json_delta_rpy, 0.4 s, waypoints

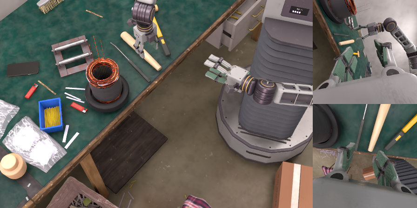R 283 -616 177, 0 -2 -100, -83 56 -1, 60. L 366 -318 268, -33 -93 -13, -4 -13 99, 60. Camera 1294 -199 1641, -45 -18 -87, -29 96 -4

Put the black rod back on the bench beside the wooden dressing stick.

{"done": true}
